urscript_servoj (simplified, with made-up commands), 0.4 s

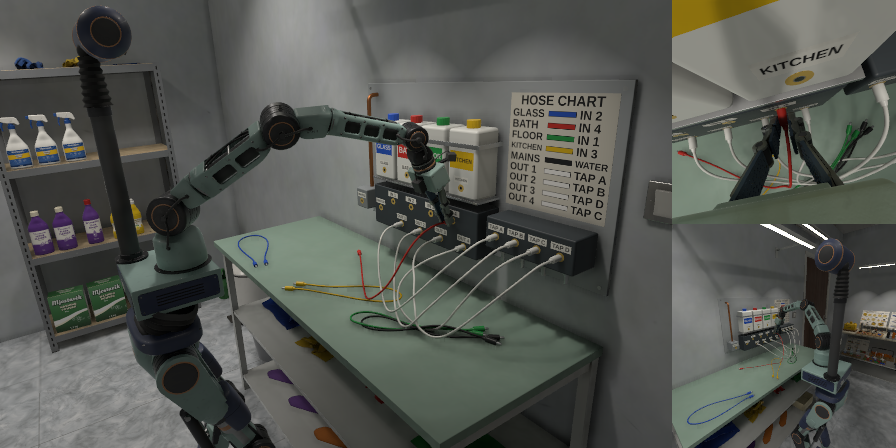R joints 37 51 26 58 -12 50 -18, 731 -270 266, 44 0 -90, -1 -100 0, 14. Torso joints 399. Base. Camera -203 -1215 700, 48 82 -32, 85 -53 -6
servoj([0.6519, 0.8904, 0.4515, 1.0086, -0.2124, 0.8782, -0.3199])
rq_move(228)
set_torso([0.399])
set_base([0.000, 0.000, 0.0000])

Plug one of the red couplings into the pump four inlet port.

servoj([0.6001, 0.9652, 0.4348, 0.8528, -0.2276, 0.9707, -0.3185])
rq_move(255)
set_base([0.000, 0.000, -0.0005])
